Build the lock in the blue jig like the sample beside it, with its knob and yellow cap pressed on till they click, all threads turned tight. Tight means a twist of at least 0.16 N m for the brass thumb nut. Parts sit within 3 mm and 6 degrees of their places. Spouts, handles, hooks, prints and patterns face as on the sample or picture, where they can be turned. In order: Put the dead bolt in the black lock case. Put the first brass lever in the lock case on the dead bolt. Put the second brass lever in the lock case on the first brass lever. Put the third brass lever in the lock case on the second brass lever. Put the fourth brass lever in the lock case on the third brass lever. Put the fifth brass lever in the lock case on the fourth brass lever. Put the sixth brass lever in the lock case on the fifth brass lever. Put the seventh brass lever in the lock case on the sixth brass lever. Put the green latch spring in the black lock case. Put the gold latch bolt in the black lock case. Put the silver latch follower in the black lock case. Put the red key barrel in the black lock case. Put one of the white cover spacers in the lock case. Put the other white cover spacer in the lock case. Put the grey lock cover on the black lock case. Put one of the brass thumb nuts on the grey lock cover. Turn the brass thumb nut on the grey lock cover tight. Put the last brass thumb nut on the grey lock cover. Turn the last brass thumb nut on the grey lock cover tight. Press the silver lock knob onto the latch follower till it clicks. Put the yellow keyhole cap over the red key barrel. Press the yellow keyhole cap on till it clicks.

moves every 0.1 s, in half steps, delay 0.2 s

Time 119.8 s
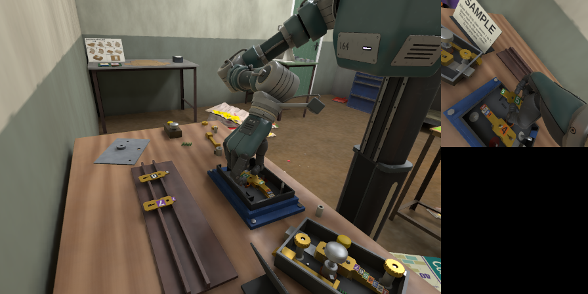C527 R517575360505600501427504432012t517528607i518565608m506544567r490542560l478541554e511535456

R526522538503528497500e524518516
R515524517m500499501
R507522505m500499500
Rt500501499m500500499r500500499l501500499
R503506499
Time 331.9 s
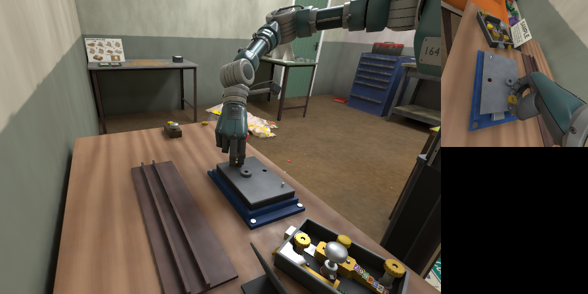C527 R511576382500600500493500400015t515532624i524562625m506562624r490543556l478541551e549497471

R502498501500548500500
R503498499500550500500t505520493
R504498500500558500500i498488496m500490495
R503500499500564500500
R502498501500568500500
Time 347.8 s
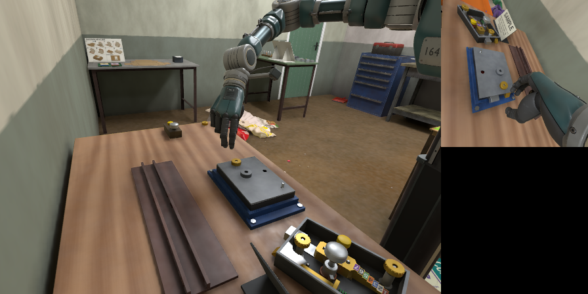C527 R506568396499600500473499404035t515522624i523572625m506572625r490541566l478539559e554487480

R470502611500514500500e546504543
R471502609502512501500
R470502606502512501500
R474504595501512498500
R479506582500510500500
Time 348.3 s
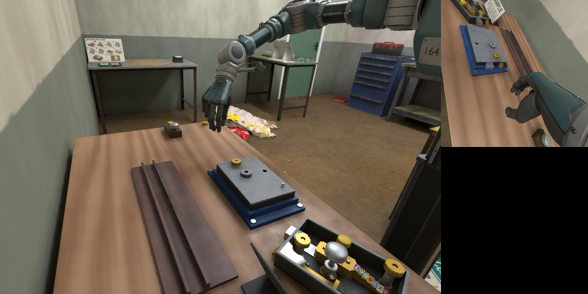C527 R498568424498600500463499407035t515522624i523572625m506572625r490541566l478539559e565488492

R485504556500506500500
R489502539502504501500
R492502533502504501500
R491504541502506501500e505502504
R484508564500508500500e504502501
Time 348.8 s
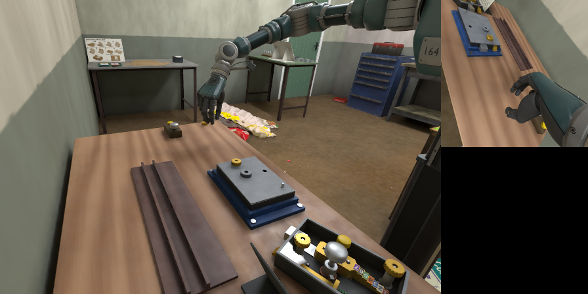C527 R493570441499600500457499410035t515522624i523572625m506572625r490541566l478539559e570490496

R477510583500510500500
R473514599500512500500
R473520603500512500500
R473518597500512500500
R479518582502510501500
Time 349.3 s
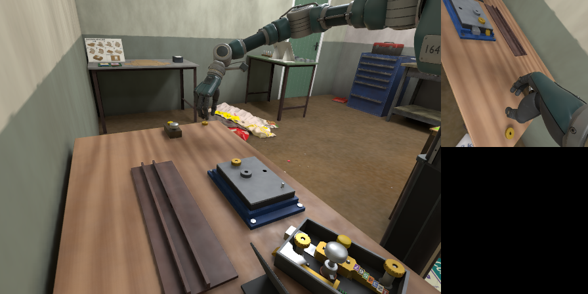C527 R488573461499600500449499414035t515522624i523572625m506572625r490541566l478539559e572492497

R485526554502506501500
R492534531502504501500e479522481
R498532510e479518483
R501520503
hold
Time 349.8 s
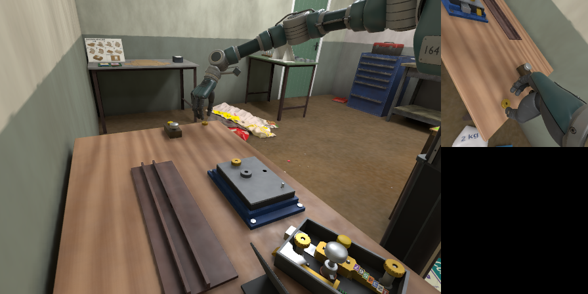C527 R483580477499600500444500417035t515522624i523572625m506572625r490541566l478539559e569497494

R505502498
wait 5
R503496497
hold
hold
hold
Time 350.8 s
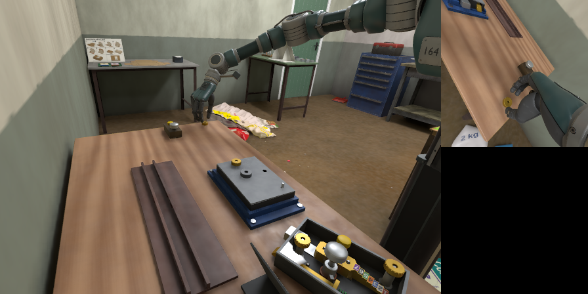C527 R483582476499600500444500417035t515522624i523572625m506572625r490541566l478539559e568498493

R503512497
R503524497
R503528497
R503520497
hold
R505500498
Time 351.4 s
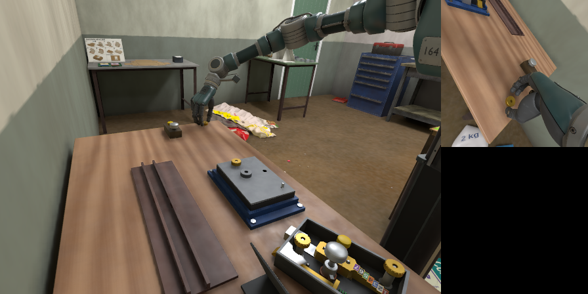C527 R483586476499600500444500417035t515522624i523572625m506572625r490541566l478539559e567501491

hold
hold
R503498499
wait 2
Rt500503500i500498500m500497500
Rt500505500i500495500m500495500
hold
Rt500505500i500495500m500495500
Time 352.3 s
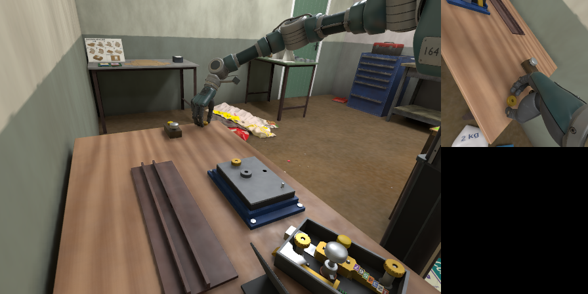C527 R483587476499600500444500417035t515522624i523572625m506572625r490541566l478539559e567501491

Rt500504500i500495500m500495500
Rt500504500i500495500m500495500
Rt500505500i500495500m500495500
Rt500505500i500495500m500495500
Rt500501500i500499500m500499500
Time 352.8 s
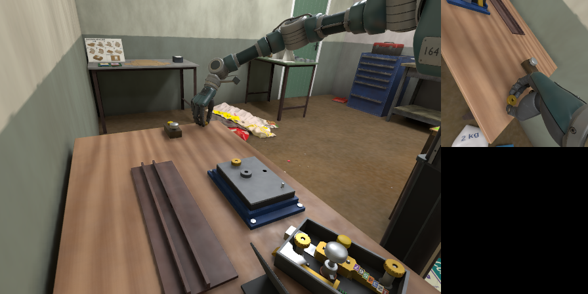C527 R483587477499600500444500417022t515527625i523565625m506565625r490541566l478539559e567501491

Rt500508498i500497499m500498499r500500499
Rt501514496i499495498m500495497r500500497l501501498
Rt501519494i499492497m500492496
Rr500500497l501501497
Rt502518494i499491497m499491496r500500497
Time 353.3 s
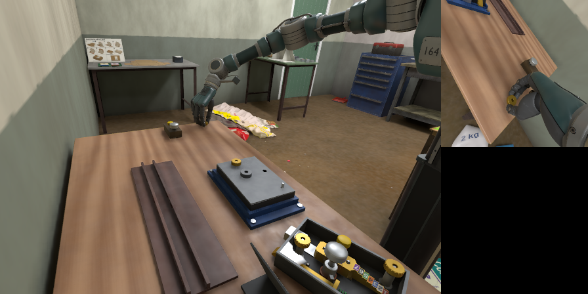C527 R483587476499600500444500417018t515529625i524562625m506562625r490541565l479539559e567501491

Rm499491497l500500498
Rt502517495r500500497l500500498
Ri498491497r500500497l500500498
hold
R503488497r500501497l500501498
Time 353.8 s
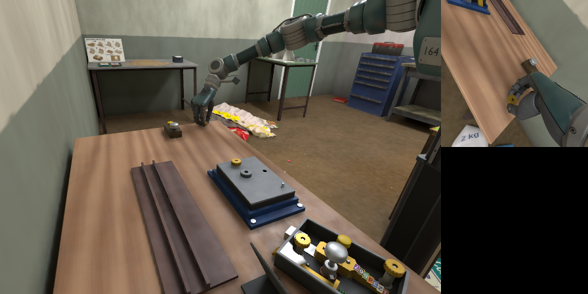C527 R483587476499600500444500417015t515531624i525561625m506561625r490541561l479540555e567501491

R503468497
R506456490500494500500
R512458479500482500500r499501498l500501498
R520470459500468500500
R527476442500452500500
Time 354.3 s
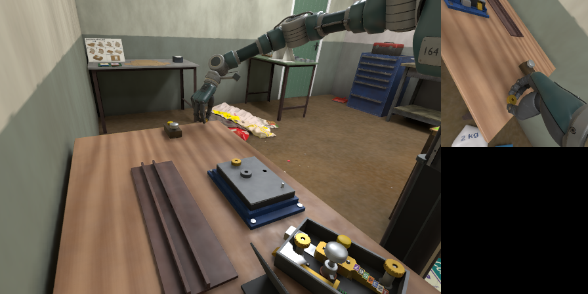C527 R483583476499600500445500417015t515530624i525561625m506561625r490541558l479541552e568499493

R532480427500440500500
R537480420500434500500
R539478416500432500500
R539478416500430500500e468494471
R539478416500430500500e464494467
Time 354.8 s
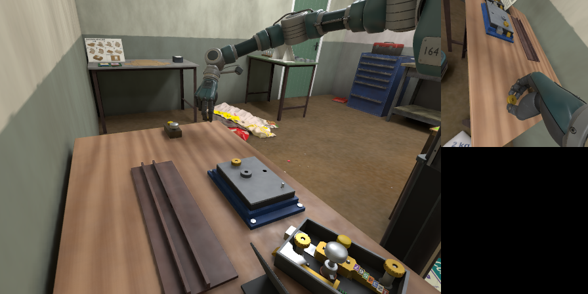C527 R490577462499600500484500401015t515530624i525561625m506561625r490542556l478542551e566498491

R539480416500432500500e462496464
R539482414501432498500e460500459
R539484416501432498500e461500457
R539486416500430500500e457500451
R539486416500430500500
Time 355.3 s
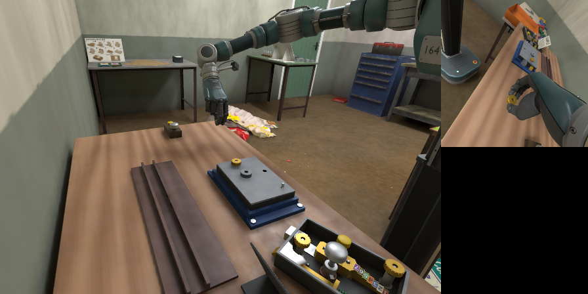C527 R499572441498600500543500409015t515530624i525561625m506561625r490542556l478542551e558496484

R539484416500432500500
R539486416501432498500
R539488416501432498500e462496436
R539492416500430500500e462494432
R538492418500432500500
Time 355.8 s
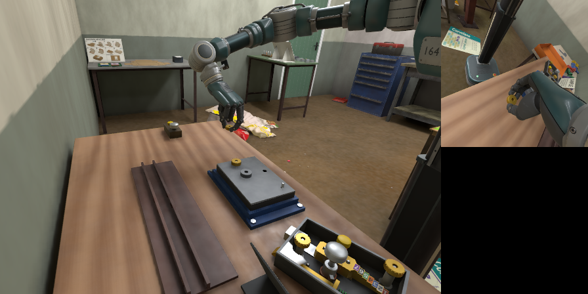C527 R508569421499600499586501450015t515530624i525561625m506561625r490542556l478542551e549496472

R541494417500432500500
R541494417500432500500
R541494417500430500500t503517495i497490497r500501500e471494414
R539494416500432500500
R539496416502432501500
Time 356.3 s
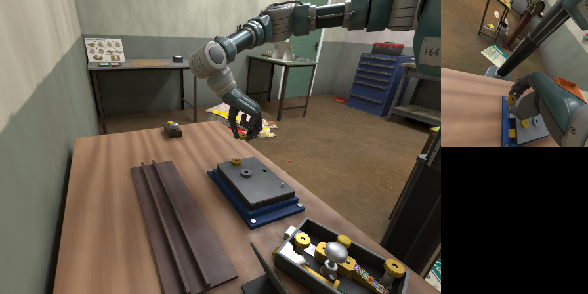C527 R517567400499600499600501508015t515530624i525561625m506561625r490542556l478542551e540495454

R538500418502432501500
R540500419500430500500
R540500419500432500500e497496409
R541500417500432500500t500517495m501493497e501492404
R537500420500434500500e505492408
